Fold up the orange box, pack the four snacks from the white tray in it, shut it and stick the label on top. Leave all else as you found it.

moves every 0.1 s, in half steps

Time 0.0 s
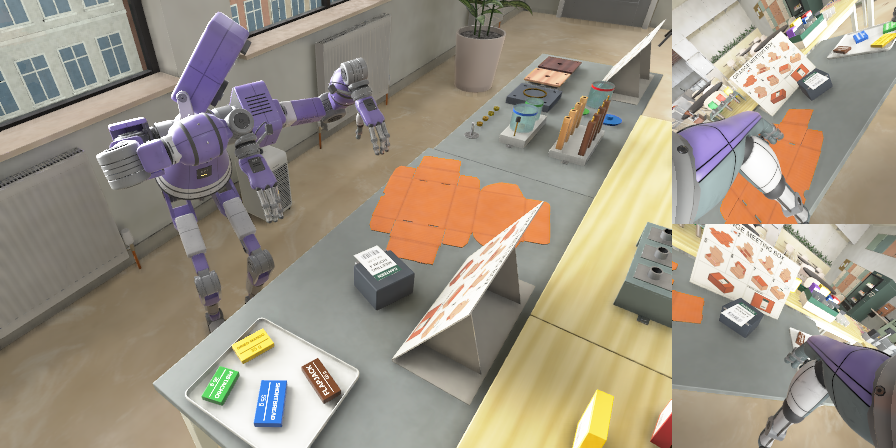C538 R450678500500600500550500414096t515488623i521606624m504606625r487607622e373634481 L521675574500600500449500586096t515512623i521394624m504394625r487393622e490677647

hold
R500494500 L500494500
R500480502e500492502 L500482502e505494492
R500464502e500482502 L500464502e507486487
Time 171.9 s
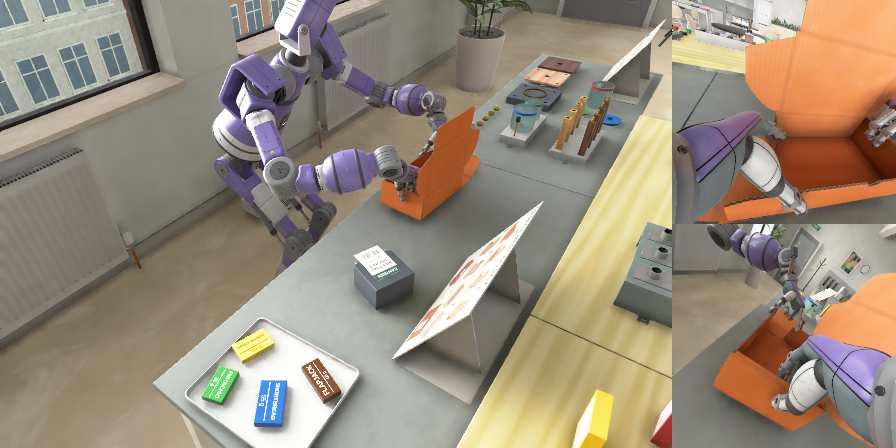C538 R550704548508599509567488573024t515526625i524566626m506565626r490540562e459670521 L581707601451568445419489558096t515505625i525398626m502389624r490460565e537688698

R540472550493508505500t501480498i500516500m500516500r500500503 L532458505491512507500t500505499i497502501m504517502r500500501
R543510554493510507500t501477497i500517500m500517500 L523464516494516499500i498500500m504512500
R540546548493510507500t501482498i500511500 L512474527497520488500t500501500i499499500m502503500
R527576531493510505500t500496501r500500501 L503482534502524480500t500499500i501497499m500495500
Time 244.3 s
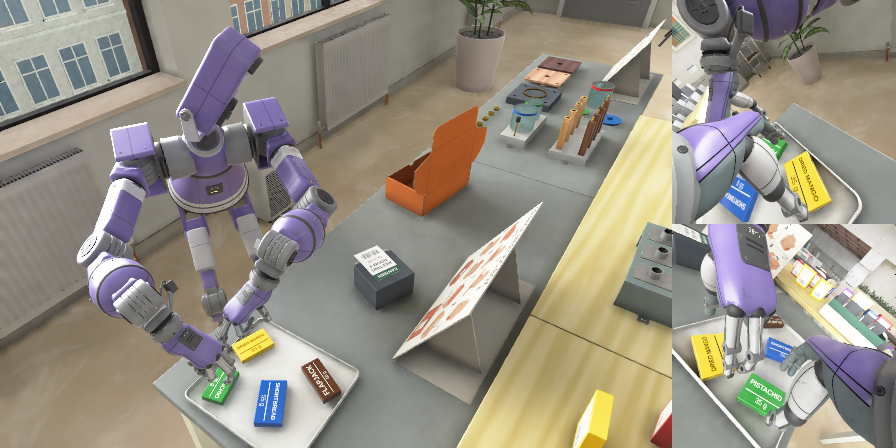C538 R428708393500600500594500467062t515508624i523585626m506585625r490540566e358677453 L443708419500600500578500562096t515509624i524397625m506397625r490460566e481682500

L502498502
hold
L500500500
hold
R500502500 L500502500
R502512502 L502512502500502500500
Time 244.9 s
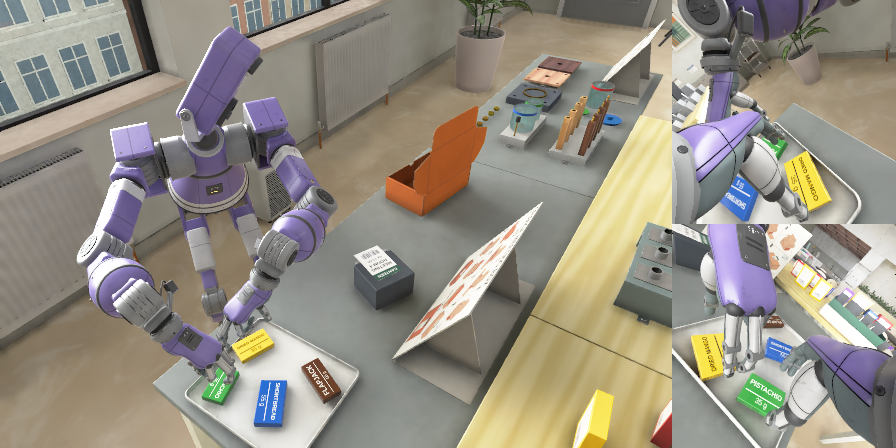C538 R428708393500600500594500467062t515508624i523585626m506585625r490540566e358678453 L443708420500600500578500562096t515509624i524397625m506397625r490460566e481682500

R504526504500498502500 L504524502500506502500
R506538505500496502500 L504540504500508502500
R506548505500496500500 L504548504500508500500
R504546502 L504546502
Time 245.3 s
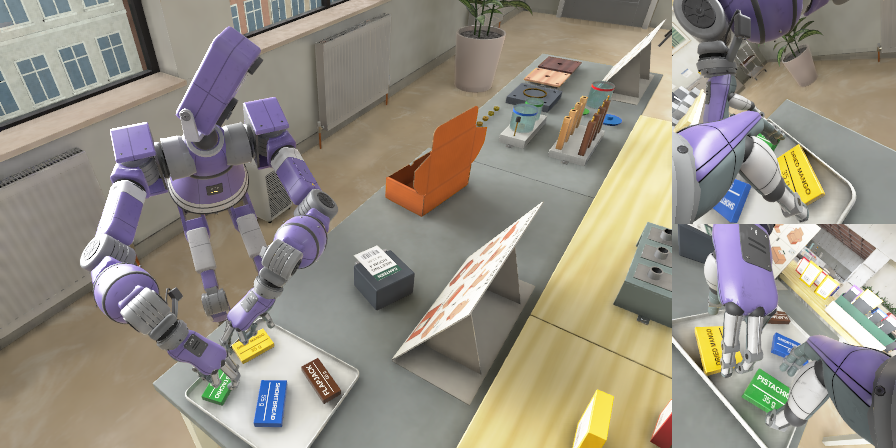C538 R429715394499600500595501468062t515509624i523585626m506585625r490540566e359681453 L443715420500600500581500559096t515509624i524397625m506397625r490460566e481686501

R502536500 L500536500
R500524500 L500526500
R500514500 L500514500
L500506500
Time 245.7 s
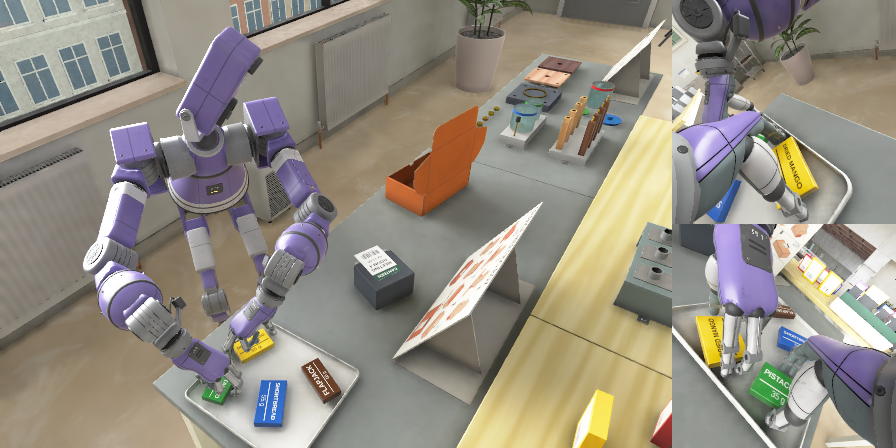C538 R430722394500600500595500469062t515508624i523585626m506585625r490540566e359684454 L444722421500600500582500558096t515509624i524397625m506397625r490460566e481689502

hold
hold
hold
Rt500505500i500496500m500495500 Lt500492501i500504500m500505500
hold
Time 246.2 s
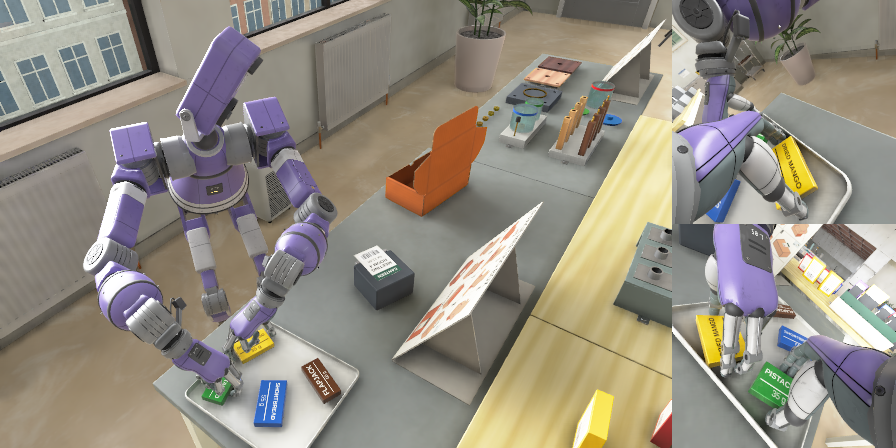C538 R430722394500600500595500469058t515510624i523583626m506583625r490540566e359684454 L444722421500600500582500558090t515505624i523400626m506399625r490460566e481689502

Ri500496500m500495500 Li500504500m500505500
Rt500504500i500496500m500495500 Lt500496500i500504500m500505500
Rt500504500i500495500m500495500 Lt500497500i500504500m500505500
Rt500504500i500495500m500495500 Lt500501500i500499500m500505500
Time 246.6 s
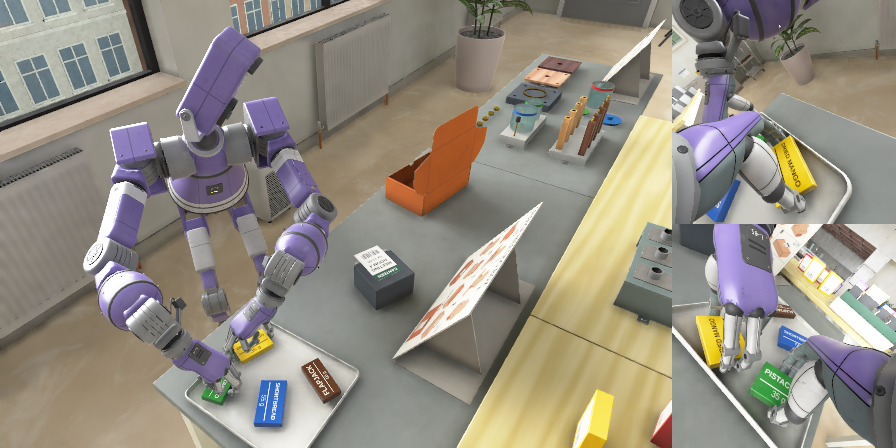C538 R430722394500600500595500469049t515514624i523579626m506578625r490540566e359684454 L444722421500600500582500558083t515501624i523404626m506404625r490460566e481689502

Rt500499500i500495500m500501500 Lt500497500i501500500m500501500
Rt500501500i500499500m500499500 Lt500491501i500503501m500502500r500500498
Rt500506499i500498499m500498499r500500499 Lt500485501i500506501m500504500r500500497
Rt501511499i500497499m500495499r500500497 Lt500488501
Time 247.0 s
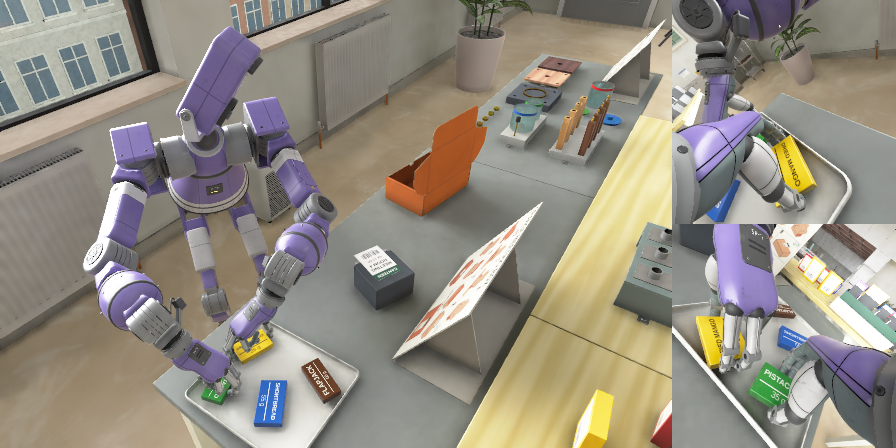C538 R430722394500600500595500469047t515515624i524577625m506577625r490540566e359684454 L444722421500600500582500558081t515499625i524404626m506404625r490460563e481689502

Rt501513498i500495499m500495499 Lt500488501i500506501m500507500r500500497
Rm500495499r500500497 Lt500489501r500500497
R500496500i499493499m500493499r500500497 L500494500
R500486500 L500484500m500506500r500500497
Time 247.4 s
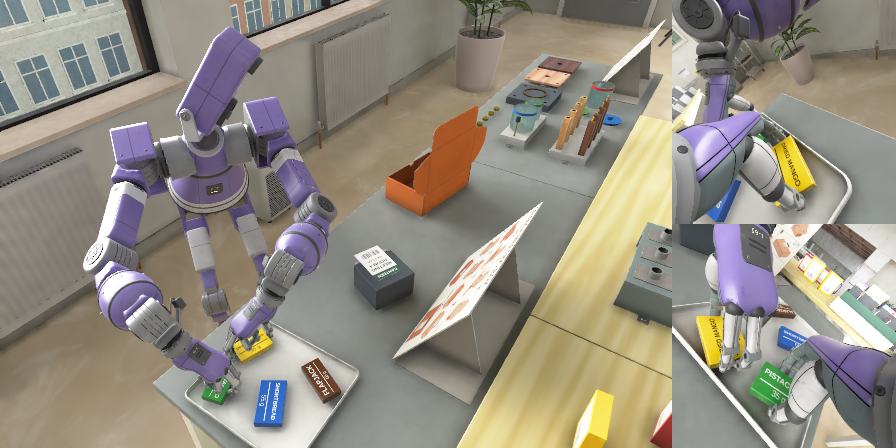C538 R430722394500600500595500469045t515516624i524576625m507576625r490540561e359684454 L444721421500600500582500558080t515499625i524404626m506405625r490460560e481689502

R500468500500498500500r500500497e494480497 L500468500
R500450500r500500497 L500452500r500499497
R500432500500494500500 L500434500500502500500e507460491
R500414502500488500500t500512499r500501498 L500414500
